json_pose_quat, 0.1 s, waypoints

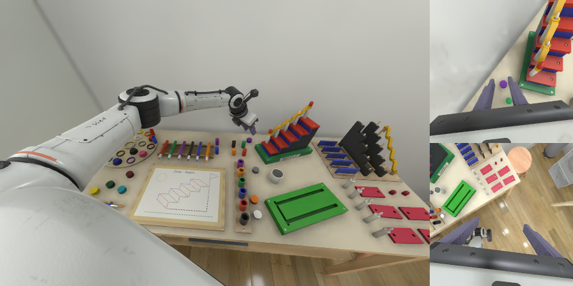R 329 -419 1107, 17 -4 -98, -26 -97 0, 128. L 728 157 831, 50 -22 -83, -40 -92 1, 38. Base. Head 29 43. Camera 143 39 1277, 64 35 -68, 48 -88 0
{"right": {"position": [0.329, -0.419, 1.107], "rotation": [0.011, 0.988, -0.131, 0.086], "gripper": 0.128}, "left": {"position": [0.728, 0.157, 0.831], "rotation": [0.061, 0.938, -0.193, 0.282], "gripper": 0.038}, "base": [0.000, 0.000, 0.000], "head": [0.499, 0.754]}

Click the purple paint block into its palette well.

{"right": {"position": [0.328, -0.418, 1.107], "rotation": [0.009, 0.988, -0.126, 0.083]}, "left": {"position": [0.732, 0.153, 0.827], "rotation": [0.061, 0.937, -0.194, 0.284]}, "head": [0.497, 0.754]}
